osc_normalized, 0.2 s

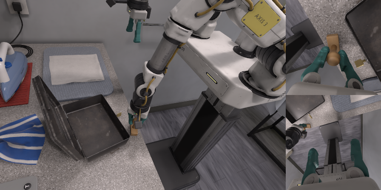R 377 -142 326, 0 0 -100, 0 -100 0, 72. L 392 52 54, 0 1 -100, 78 -63 -1, 18. Camera 604 410 584, -38 -63 -67, -92 36 18

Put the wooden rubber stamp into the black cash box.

[0.000, 0.000, 0.000, 0.000, 0.000, 0.000, -1.00, 0.010, -0.005, 0.111, -0.010, 0.002, 0.050, 1.00]
